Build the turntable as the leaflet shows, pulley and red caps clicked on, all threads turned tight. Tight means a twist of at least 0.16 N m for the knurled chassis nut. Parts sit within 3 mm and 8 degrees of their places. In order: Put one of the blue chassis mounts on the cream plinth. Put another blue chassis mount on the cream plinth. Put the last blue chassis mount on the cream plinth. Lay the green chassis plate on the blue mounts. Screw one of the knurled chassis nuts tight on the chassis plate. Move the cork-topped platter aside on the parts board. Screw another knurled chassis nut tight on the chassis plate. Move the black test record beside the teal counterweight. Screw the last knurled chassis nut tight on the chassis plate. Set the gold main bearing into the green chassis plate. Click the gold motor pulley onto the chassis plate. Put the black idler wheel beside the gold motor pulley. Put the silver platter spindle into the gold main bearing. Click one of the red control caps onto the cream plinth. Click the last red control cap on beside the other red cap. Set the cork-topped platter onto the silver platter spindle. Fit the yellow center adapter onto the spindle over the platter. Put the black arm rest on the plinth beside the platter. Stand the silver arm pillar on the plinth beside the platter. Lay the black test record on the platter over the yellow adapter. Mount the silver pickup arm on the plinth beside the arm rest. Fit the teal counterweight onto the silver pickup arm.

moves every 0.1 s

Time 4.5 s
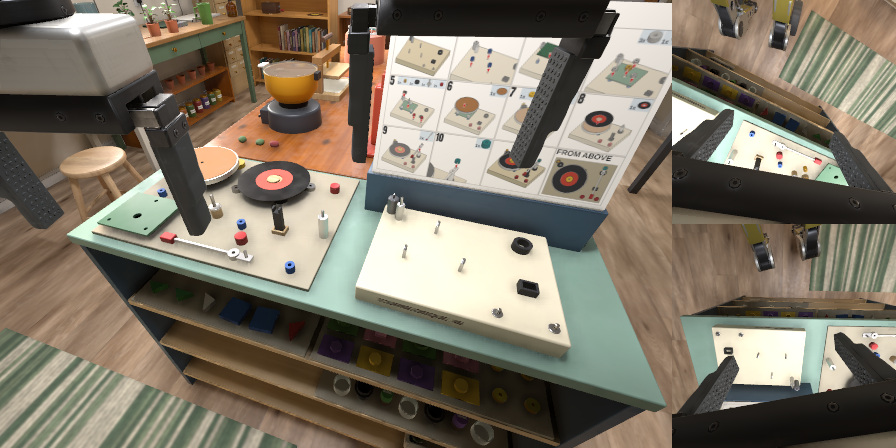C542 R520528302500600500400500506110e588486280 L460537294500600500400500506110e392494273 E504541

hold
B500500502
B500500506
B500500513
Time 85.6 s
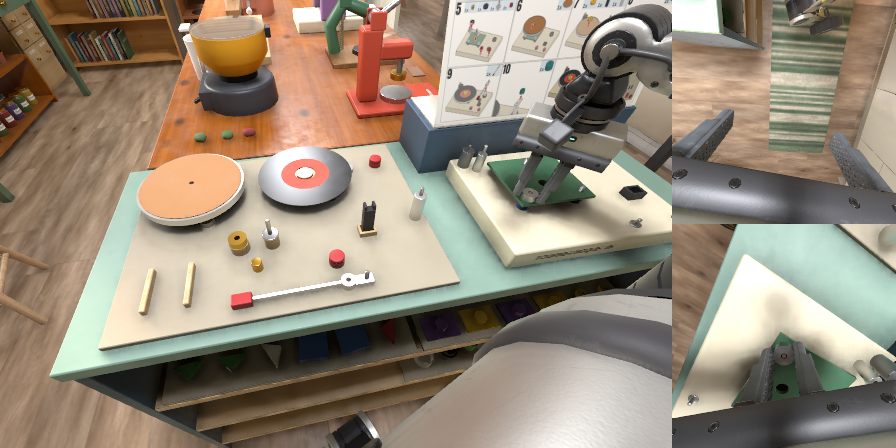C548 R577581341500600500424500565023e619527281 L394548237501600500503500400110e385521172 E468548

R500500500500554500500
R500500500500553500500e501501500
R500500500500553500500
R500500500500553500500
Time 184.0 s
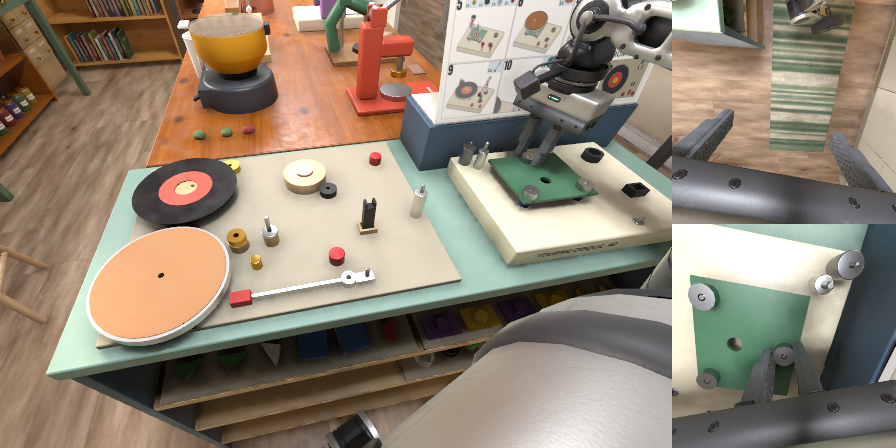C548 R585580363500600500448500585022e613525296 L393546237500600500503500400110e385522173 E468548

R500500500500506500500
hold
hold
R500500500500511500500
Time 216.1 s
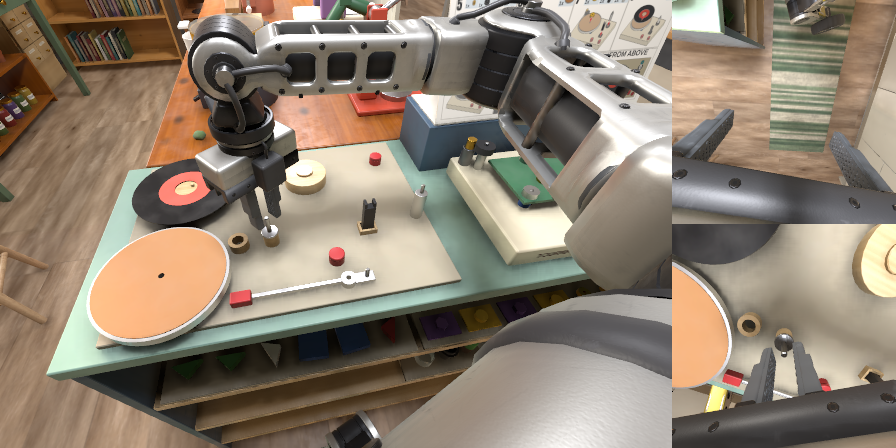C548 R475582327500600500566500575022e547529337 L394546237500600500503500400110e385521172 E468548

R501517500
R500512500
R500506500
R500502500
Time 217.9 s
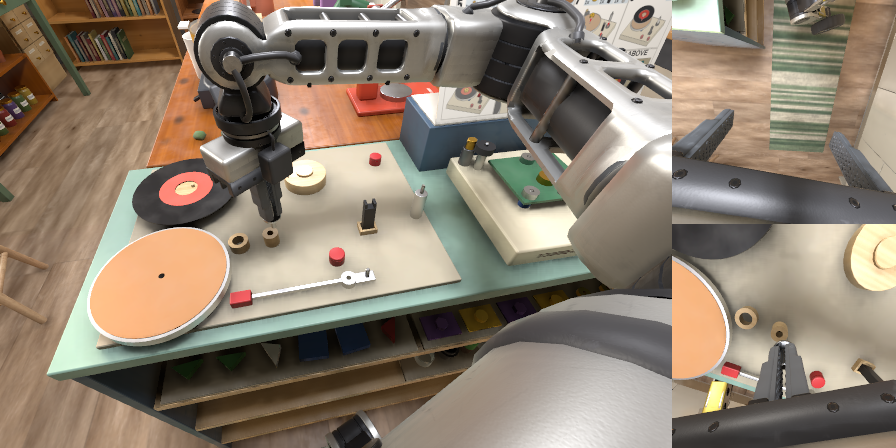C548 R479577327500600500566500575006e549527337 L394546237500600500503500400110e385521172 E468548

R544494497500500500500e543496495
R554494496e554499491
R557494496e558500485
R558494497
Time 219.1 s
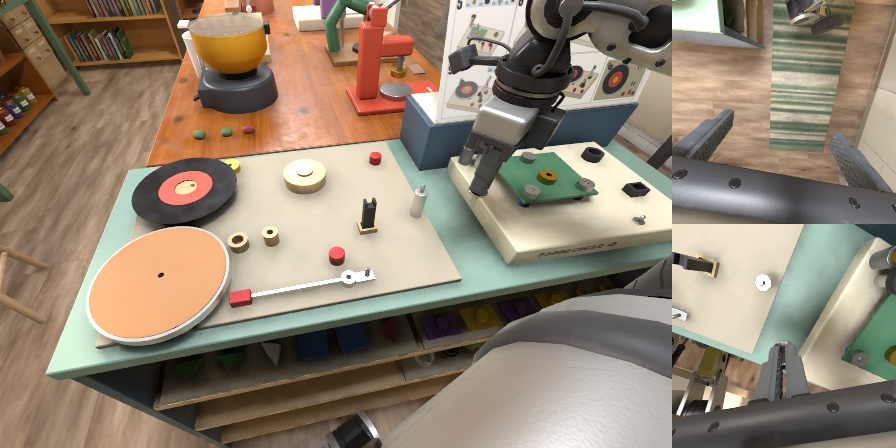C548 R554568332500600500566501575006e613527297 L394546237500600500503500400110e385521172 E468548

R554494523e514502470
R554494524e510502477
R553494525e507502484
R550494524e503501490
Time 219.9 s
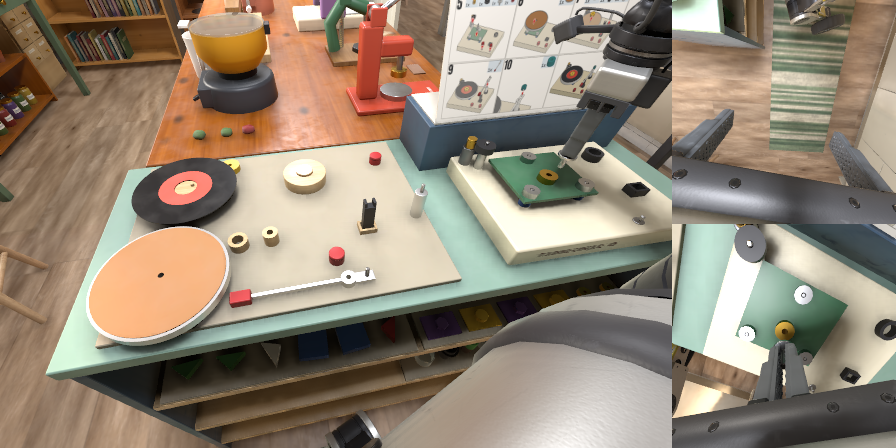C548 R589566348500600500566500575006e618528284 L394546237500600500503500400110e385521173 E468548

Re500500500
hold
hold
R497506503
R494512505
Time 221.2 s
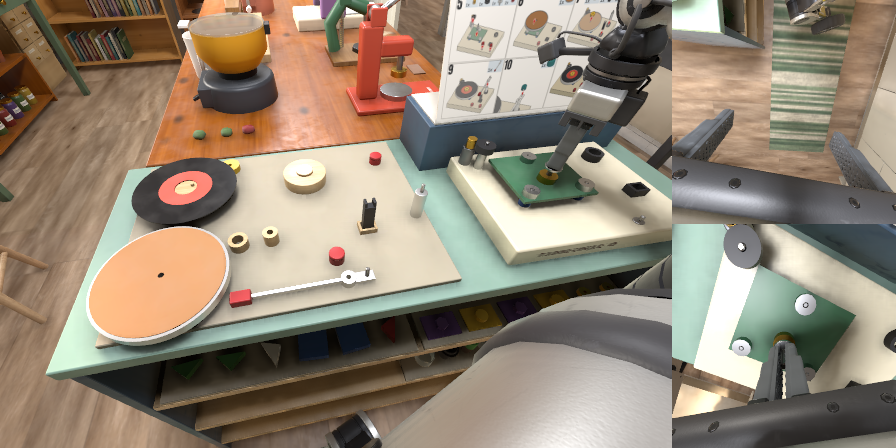C548 R588573350500600500566500575006e618527285 L394546237500600500503500400110e385521173 E468548

R500509500
R500509500500500500510
R500505500500500500508
hold
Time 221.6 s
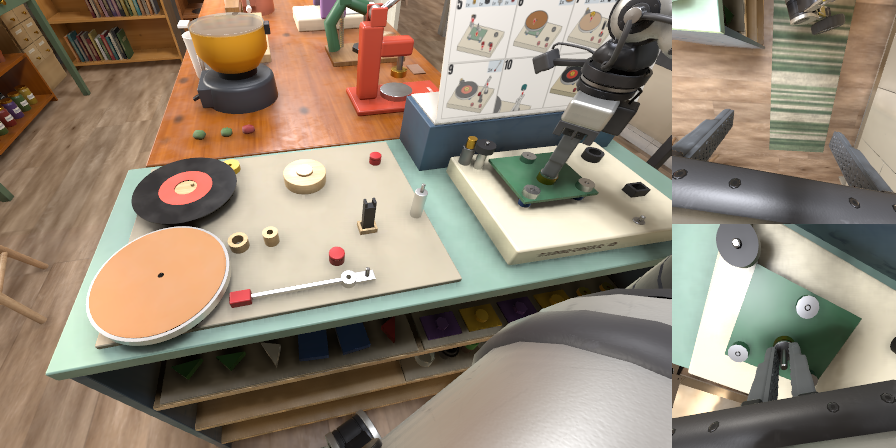C548 R588576350500600500566500575014e618527285 L394546237500600500503500400110e385521172 E468548

R500500500
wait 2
R500493500
R499484501
R493472504500499500500
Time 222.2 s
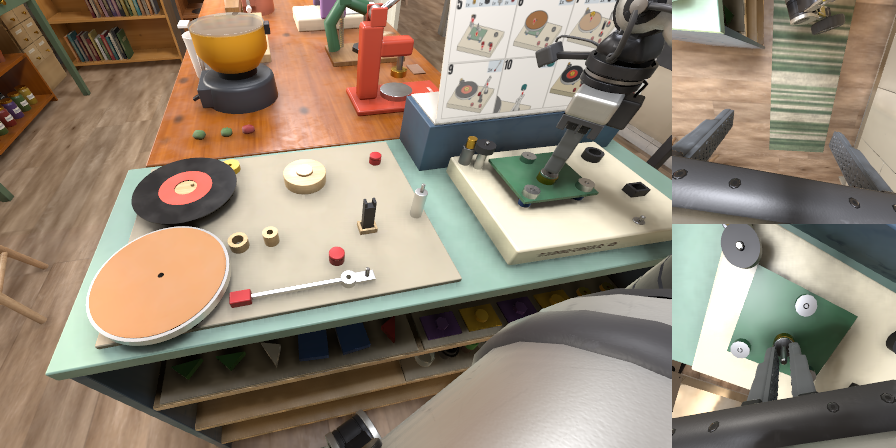C548 R588573350500600500566500575014e618527285 L394546237500600500503500400110e385521173 E468548

R484464507500499500521
R468471505501504501500
R452484500502511502500
R444493495502515502500
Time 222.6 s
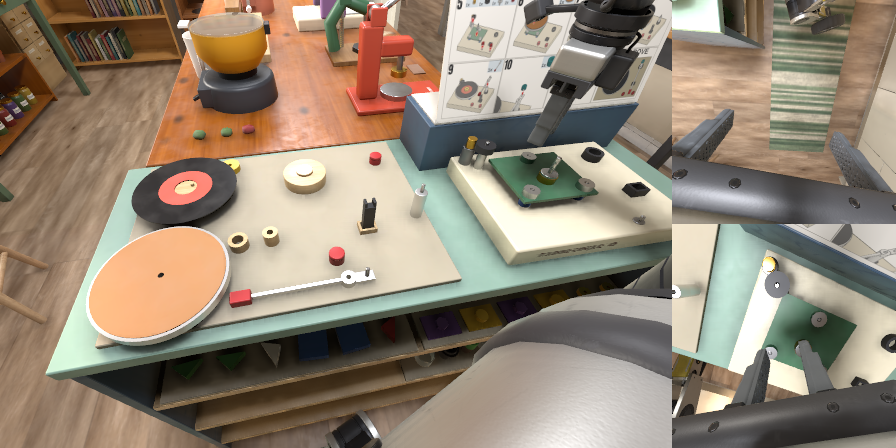C548 R574561351499600502571500570035e614526294 L394546237500600500503500400110e385521173 E468548

R443498493502516502500
R443501492502518502500
R444504494503519502500
R445507500504520502500
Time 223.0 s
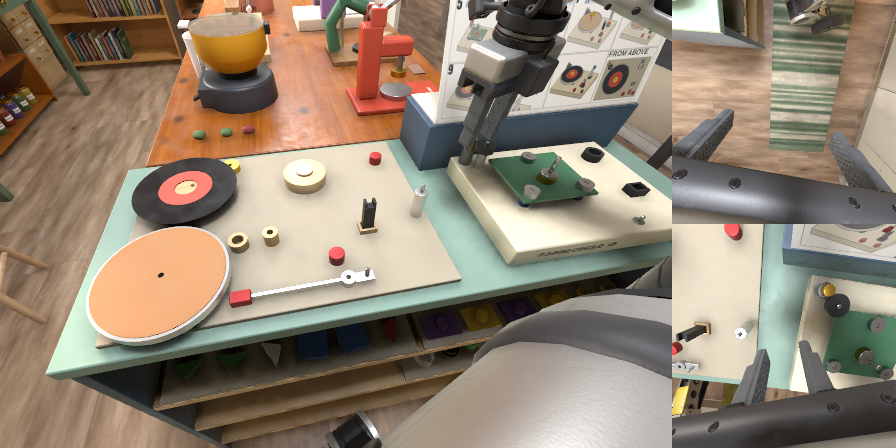C548 R549561348497600506587499549035e607526306 L394546237500600500503500400110e385521173 E468548

R447511507504521503500e473497532 Le500500501
R456519521505519503500e473497529
R467524535506516502500
R476527543504511502500
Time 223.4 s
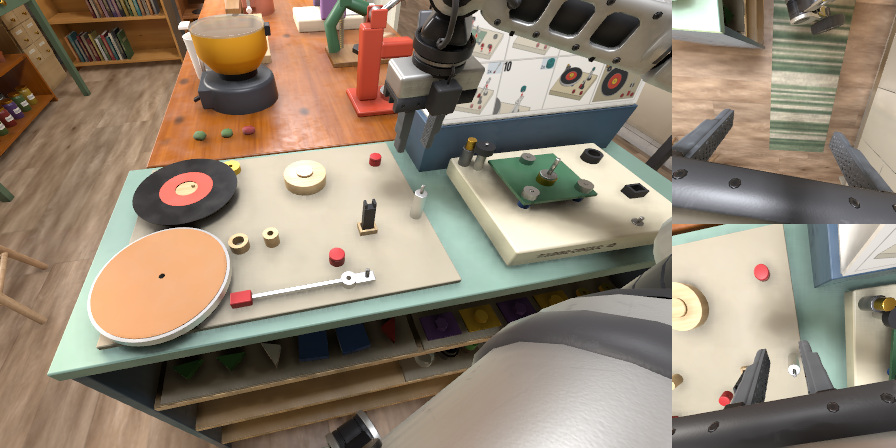C548 R529569357497599514597499523035e595527319 L394546237500600500503500400110e385522173 E468548

R481526547503506501500
R484525546
R487522541501499500500
R492518528
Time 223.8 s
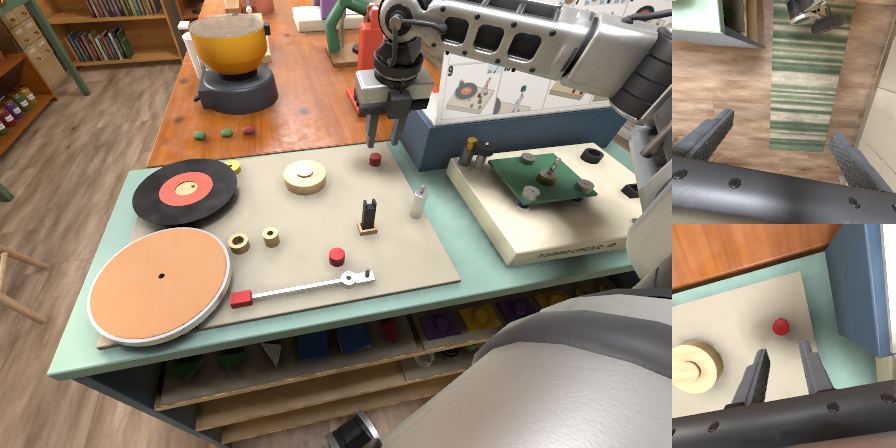C548 R521580376497599516598500518035e583530327 L394546237500600500503500400110e385522172 E468548

R497514515
R501508507
hold
hold
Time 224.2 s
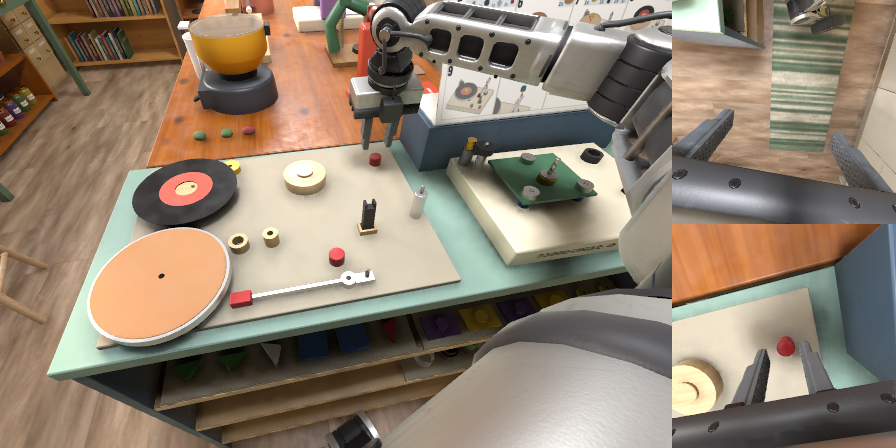C548 R520583380497599517598500519035e581531329 L394546237500600500503500400110e385522172 E468548

hold
hold
hold
R500508500
R500517500
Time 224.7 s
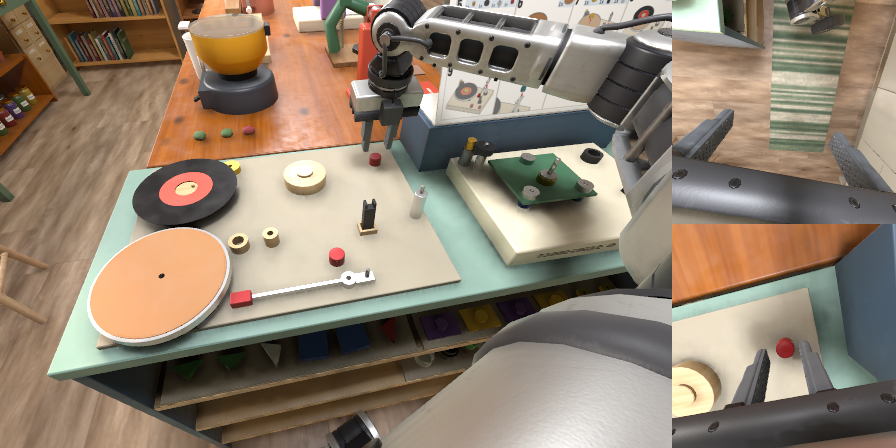C548 R520586380497599517598500519035e581531329 L394546237500600500503500400110e385522173 E468548

R500521500
R500519499
R500511499
R500503500
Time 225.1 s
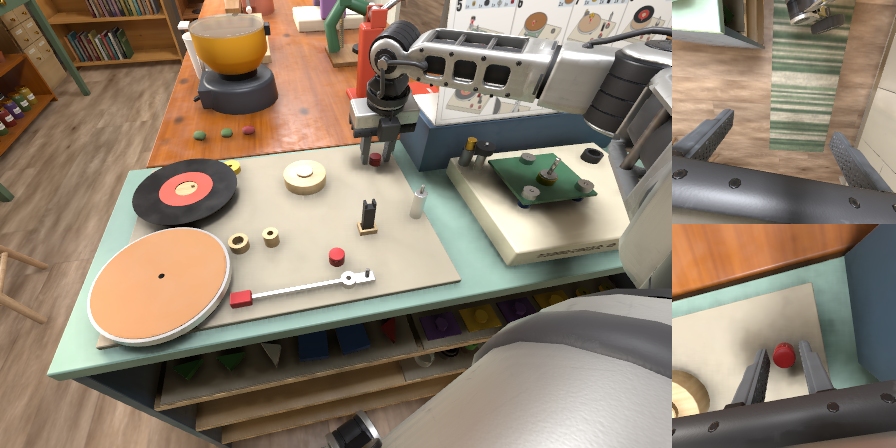C548 R520592380497599517598500519035e581534328 L394546237500600500503500400110e385522173 E468548

hold
R500500500500499500465
hold
hold
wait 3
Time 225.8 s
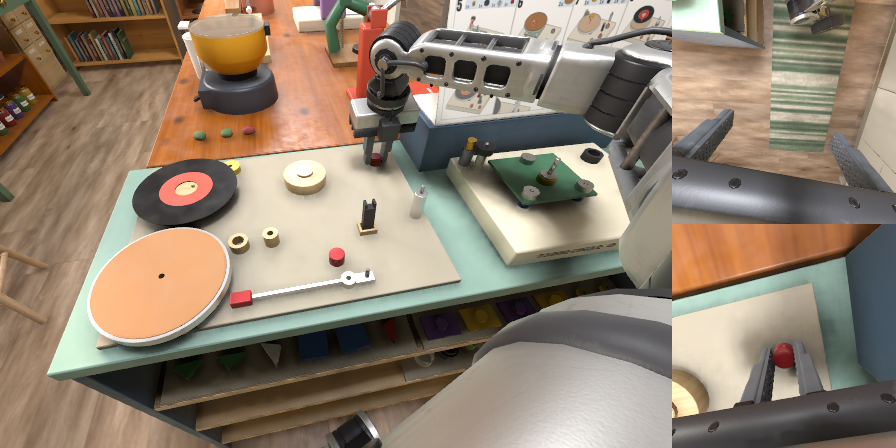C548 R520592380497599517598500520023e581534328 L394546237500600500503500400110e385522173 E468548

R500493498e503493499
R502485493
R506479477
R510477461
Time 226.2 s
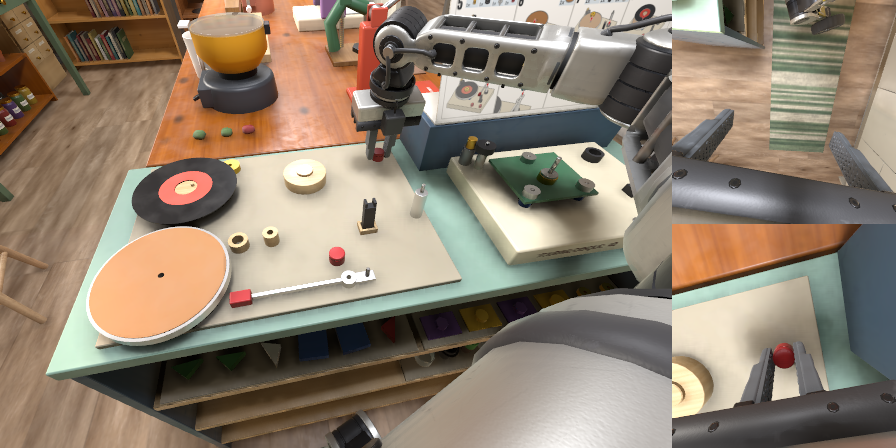C548 R522586375497598517598500520023e584530327 L394546237500600500503500400110e385522173 E468548

R516476453
R522475452
R533478457
R544483464
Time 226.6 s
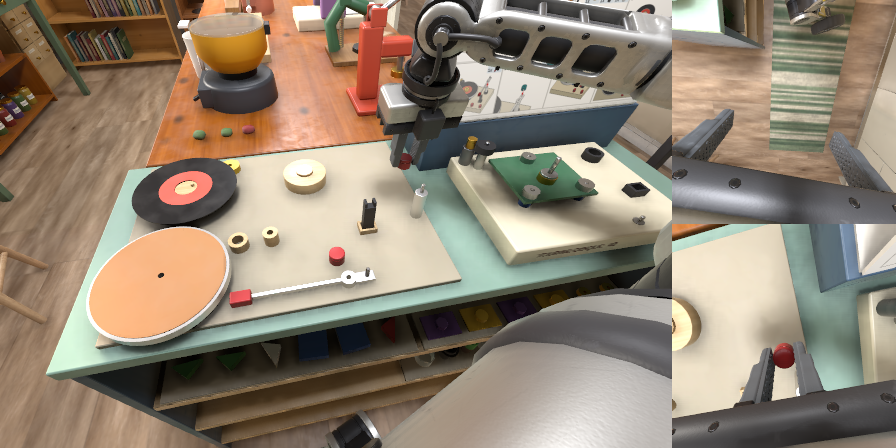C548 R532576355497598518598500520023e599528316 L394546237500600500503500400110e385522173 E468548

R552490472
R556495478
R559498482
R559499484
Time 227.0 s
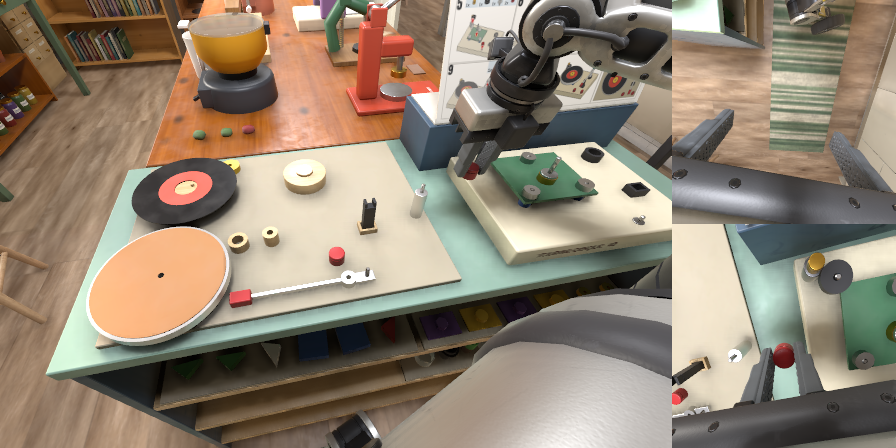C548 R556573345497598517598500520023e615526292 L394546237500600500503500400110e385522173 E468548

R559500485e519501443
R560501486e513504445
R560502487e507503450
R559502486e503502454
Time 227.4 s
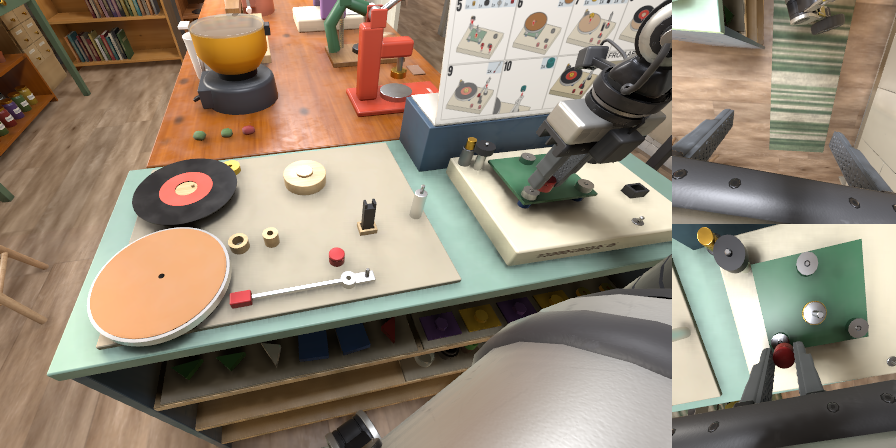C548 R582573339496598517598500520023e621527268 L394546237500600500503500400110e385522173 E468548

R559502486e500503459
R558502486e498503466
R556503487e498501472
R550503488e497502479
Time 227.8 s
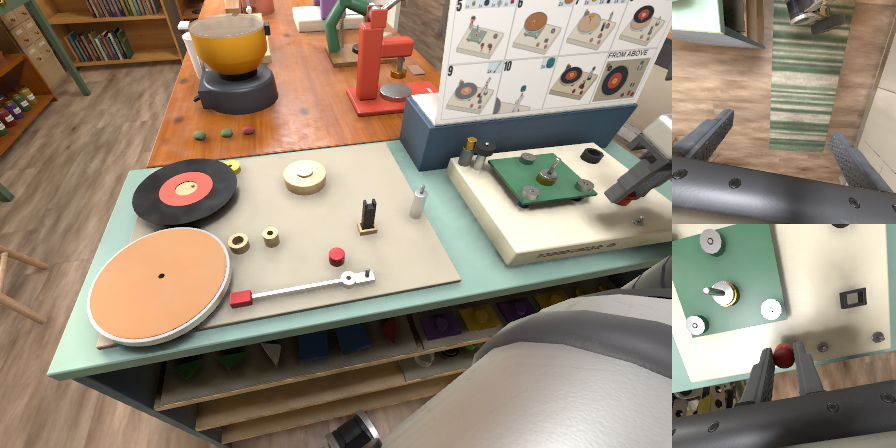C548 R607574332496598517598500520023e621528252 L394546237500600500503500400110e385522173 E468548

R535504491
R519506495
R508505498
hold
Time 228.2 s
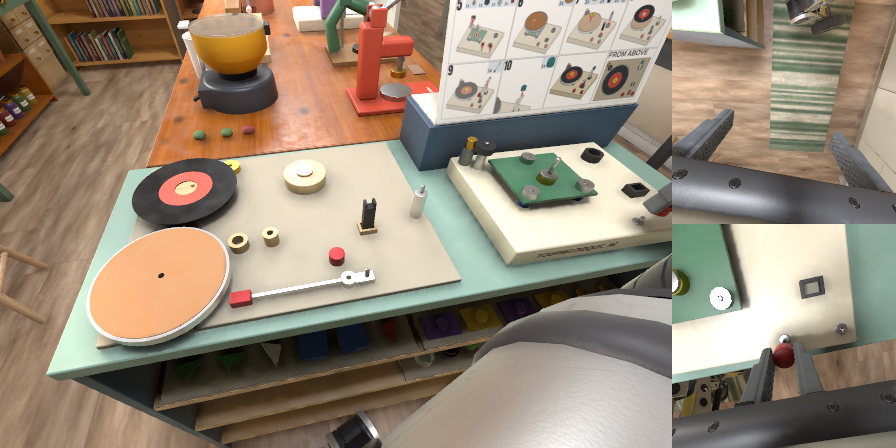C548 R618576330497599517598500520023e620529249 L394546237500600500503500400110e385522173 E468548

hold
hold
R499506503
R499513506
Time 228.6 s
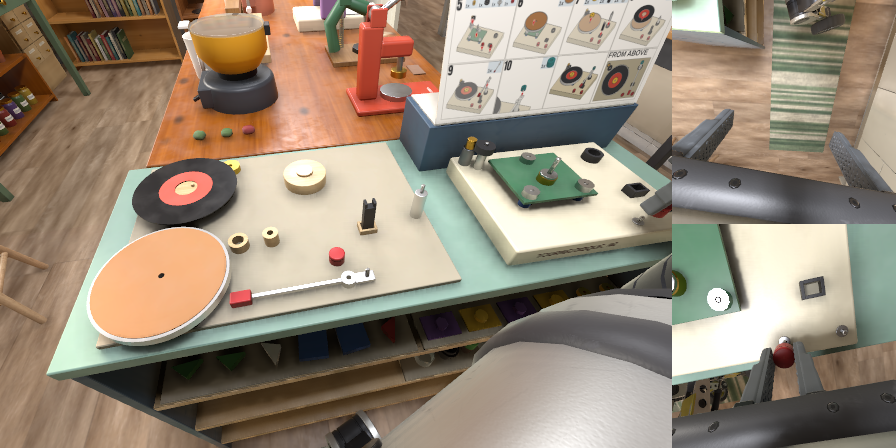C548 R618578331497599517598500520023e620529249 L394546237500600500503500400110e385522173 E468548

R499514505
R499511502
R499507500
hold
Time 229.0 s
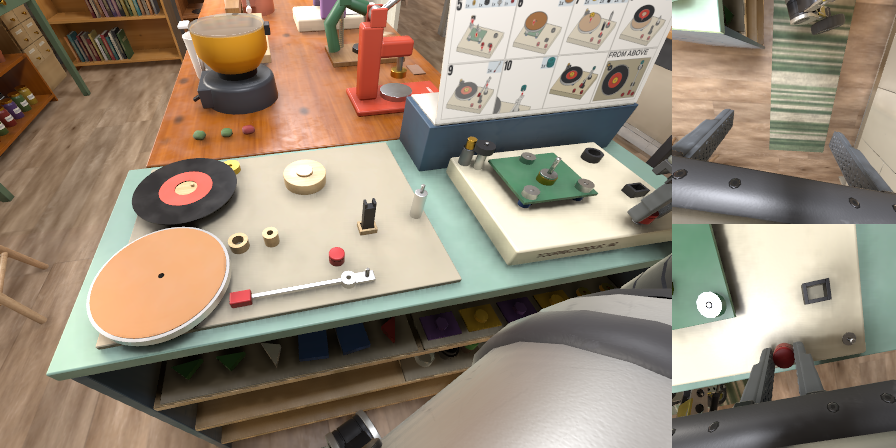C548 R618582331497599517598500520023e620530250 L394546237500600500503500400110e385522173 E468548

hold
hold
R500503500
R500506500
R500507500
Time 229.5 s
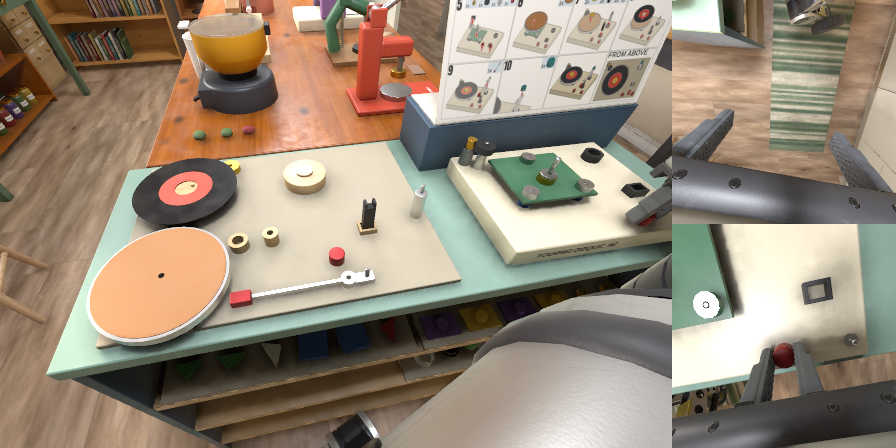C548 R618584332497598517598500520023e620530250 L394546237500600500503500400110e385522173 E468548

R500508500
hold
hold
R500505500
R500502500e500503500
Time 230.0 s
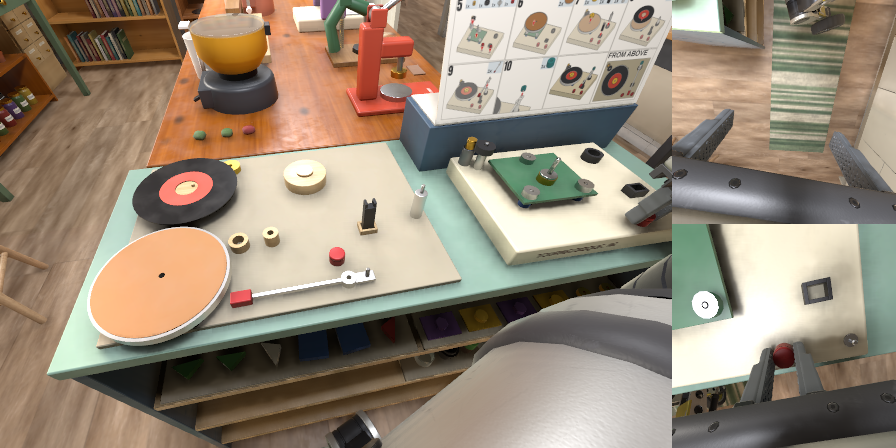C548 R618584332497598517598500520023e620530250 L394546237500600500503500400110e385522173 E468548

R499499500e500503500
R499497500
R499496500
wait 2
R499498500
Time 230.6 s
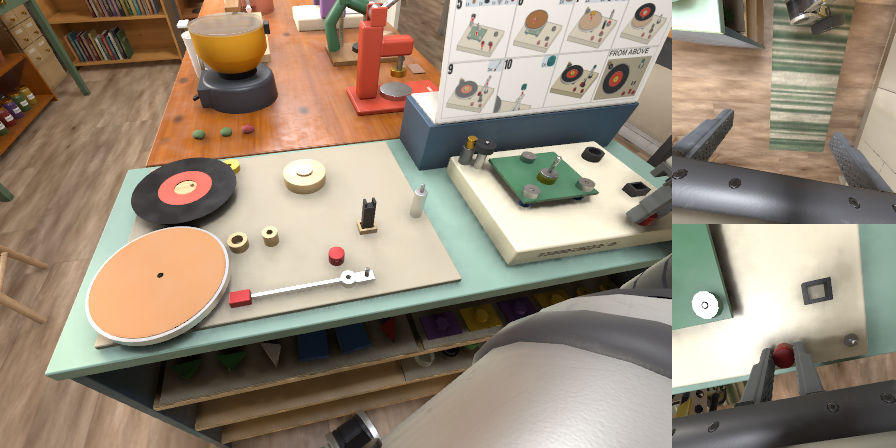C548 R618583331497599517598500520023e620530250 L394545237500600500503500400110e385522173 E468548

R499499500500500500510
R500499500500500500507
R500500499
hold
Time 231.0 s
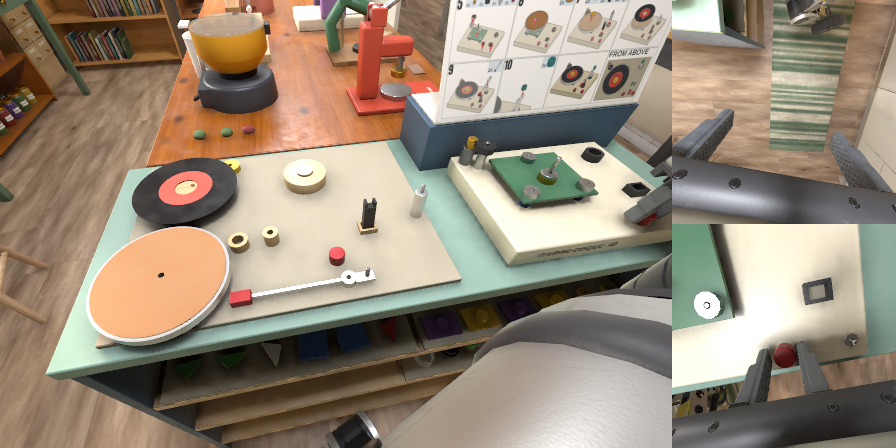C548 R618583331497598517598500520030e620530250 L394546237500600500503500400110e385522173 E468548

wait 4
R501500500
hold
hold
hold
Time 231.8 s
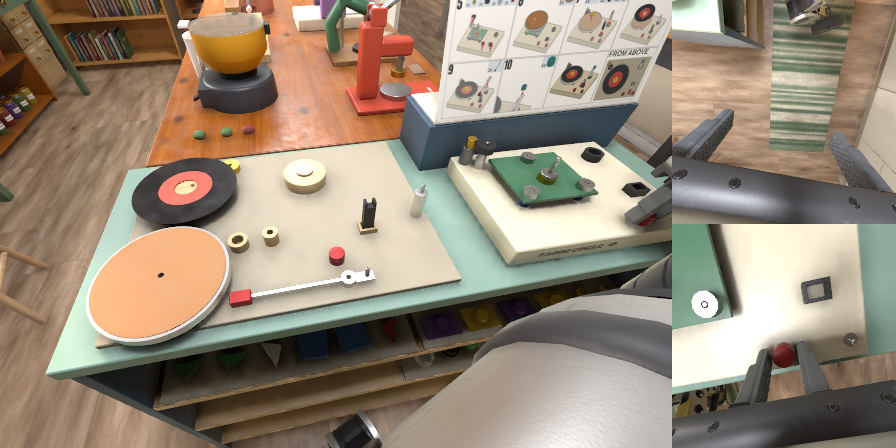C548 R618583331497599517598500520030e620530250 L394546237500600500503500400110e385522173 E468548

R500492500
R496483500
R480476499
R463473498498500500505e502494506
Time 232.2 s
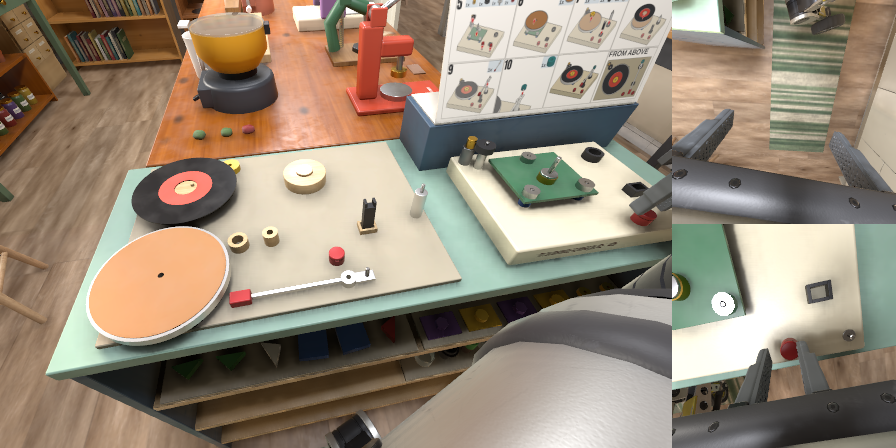C548 R614577331497598517598500520030e620528250 L394546237500600500503500400110e385522173 E468548

R449480499e502497514
R441491502497500500500e503498523
R438497502497500500500
R438499502497500500500
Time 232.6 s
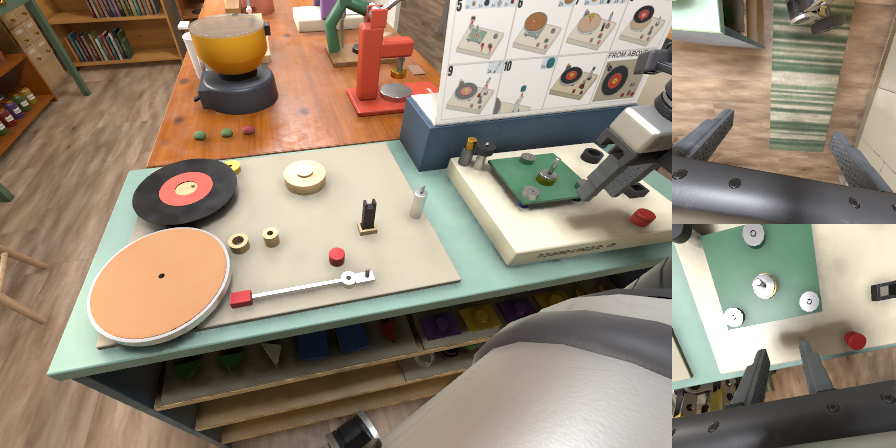C548 R590572331498599513598500520035e621527259 L394546237500600500503500400110e385522173 E468548

R438500500497500500500
R438500499497500500500e495499550
R438500496497500500500e490502555
R438500494498501500500e484502558
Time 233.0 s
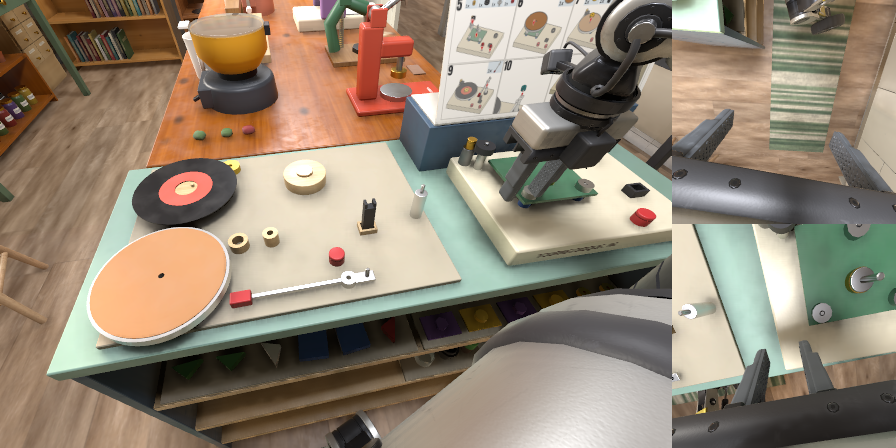C548 R562571331499600509598500520035e619526281 L394546237500600500503500400110e385522173 E468548

R438500491498501500500
R438500489497500500500
R439501487497500500500
R440502485497500500500
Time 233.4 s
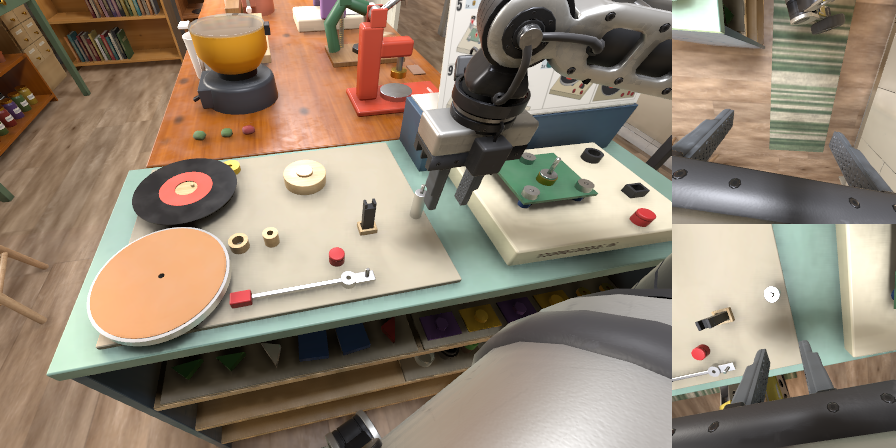C548 R535572326500600505598499519035e605527309 L394546237500600500503500400110e385522173 E468548

R440504485497500500500
R441508486497500500500e442503546
R446517488
R454524491499500501500
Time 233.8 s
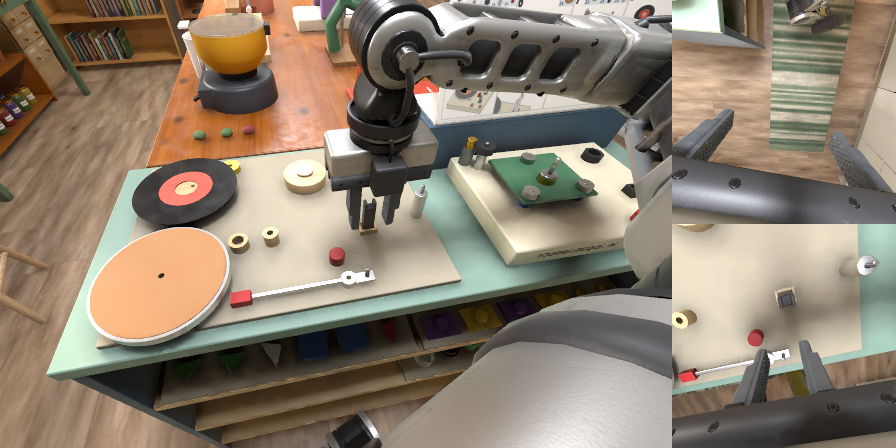C548 R510575320501600502598499519035e580529329 L394546237500600500503500400110e385522173 E468548

R471524495498500501500
R486519499
R495510500
R499503500
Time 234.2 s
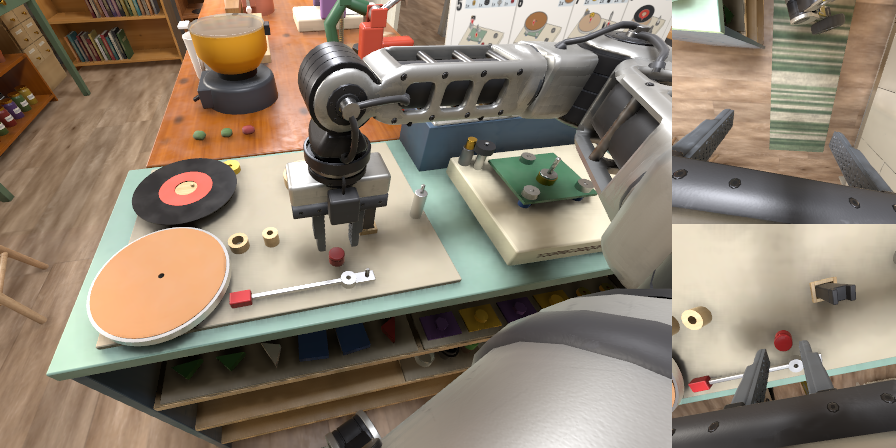C548 R501584318500600500598500519035e572533332 L394546237500600500503500400110e385522173 E468548

hold
hold
R500509501
R500518501
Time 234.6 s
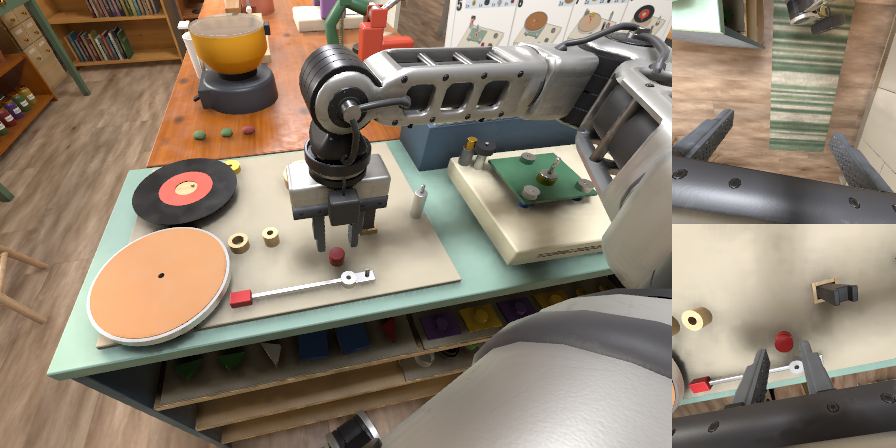C548 R501585318500600500598500519035e572534332 L394546237500600500503500400110e385522173 E468548

R500520500
R500518500
R500511500
hold
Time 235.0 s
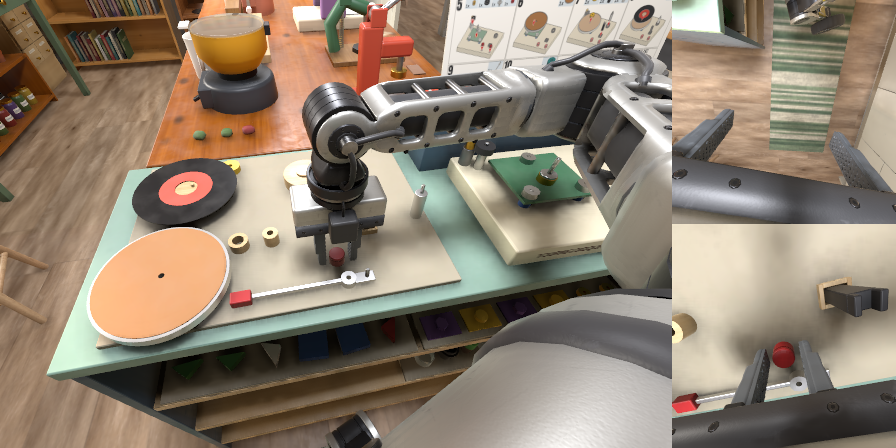C548 R501592318500600500598500519035e572537332 L394546237500600500503500400110e385522173 E468548

hold
R500500500500500500465
hold
hold
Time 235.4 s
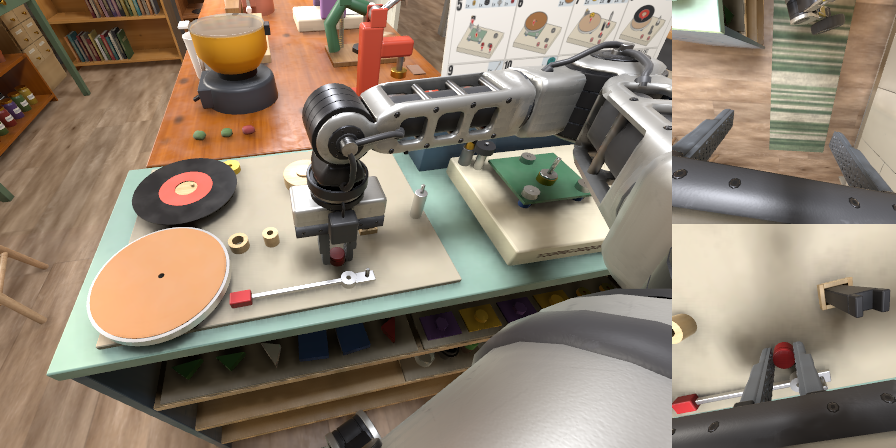C548 R501592319500600500598500519023e572537332 L394546237500600500503500400110e385522173 E468548

hold
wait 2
R502492500
R507483500
R521473502
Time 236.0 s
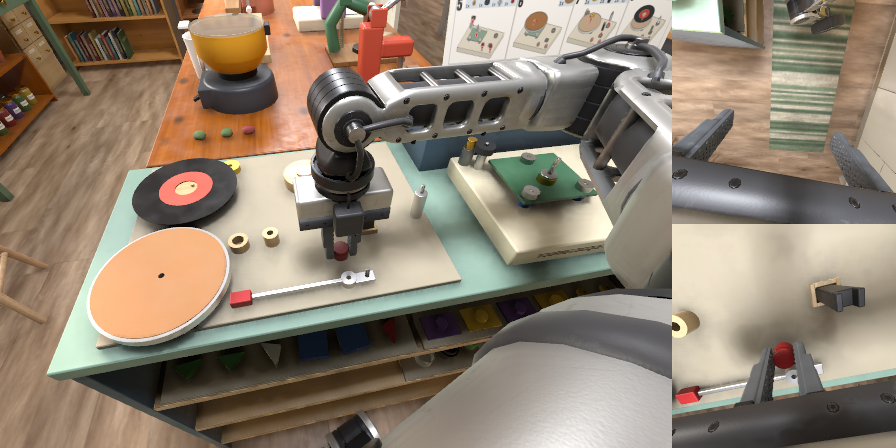C548 R504587319500600500598500519023e574536331 L394546237500600500503500400110e385522173 E468548

R536468504
R549472505
R557481506
R561489507
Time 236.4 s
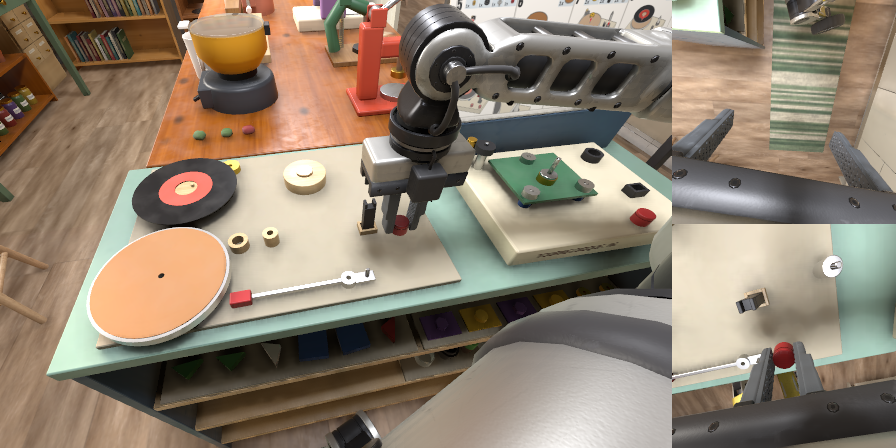C548 R526577321499600500598501519023e595529319 L394546237500600500503500400110e385522173 E468548

R562494506
R563497506
R562499506e536495437
R562500507
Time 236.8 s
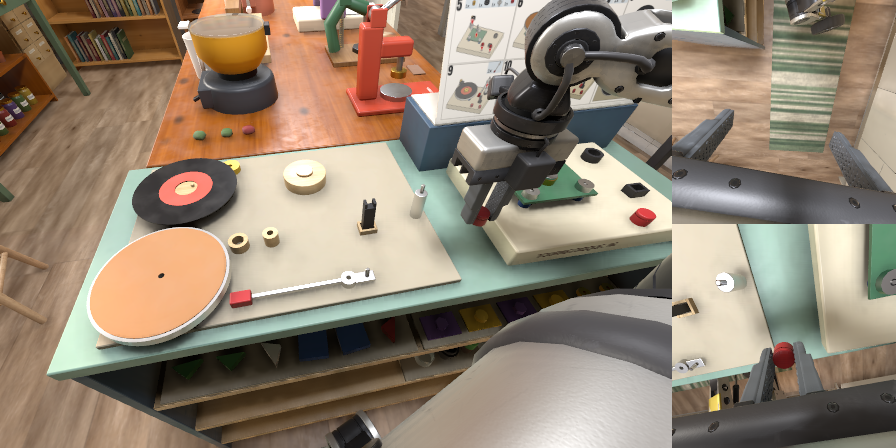C548 R553575324499600500598501519023e615526292 L394546237500600500503500400110e385522173 E468548

R563500507
R563500506
R563500506
R563500507e503499464
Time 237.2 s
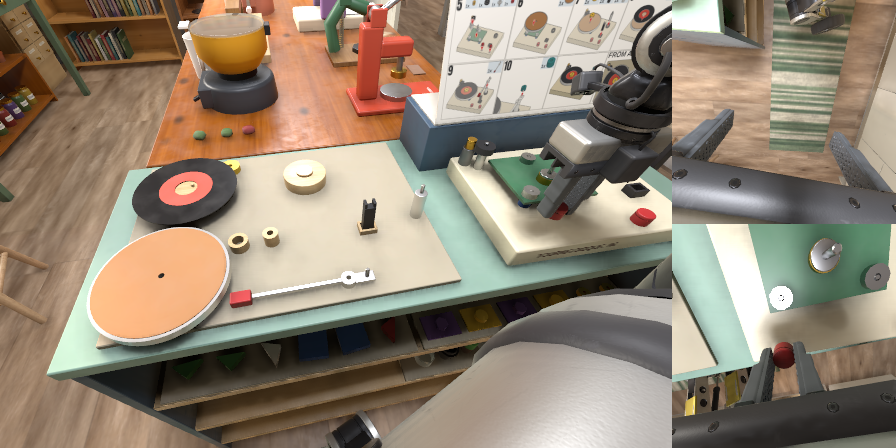C548 R581575327499600500598501519023e621524268 L394546237500600500503500400110e385522173 E468548

R562500507e501501473
R562500507e500502481
R562500507e500502486
R563500507e500501492
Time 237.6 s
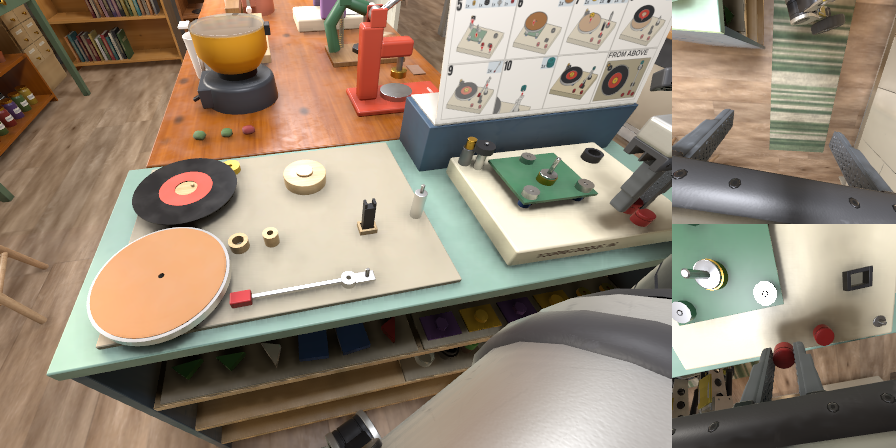C548 R609575330499600500598501519023e621525259 L394546237500600500503500400110e385522173 E468548

R562500507e500500500
R560500507
R554501507
R538503505
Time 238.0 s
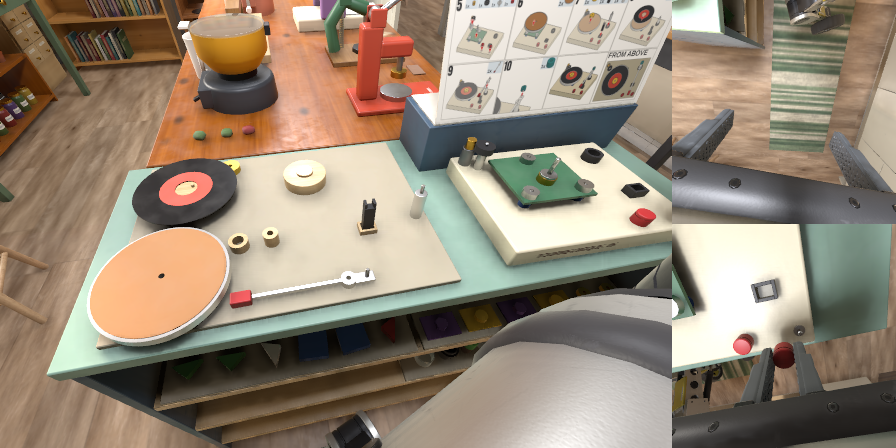C548 R633576332499600500598501519023e621524260 L394546237500600500503500400110e385522173 E468548

R521505504
R508503503
R502501501
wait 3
R499500501
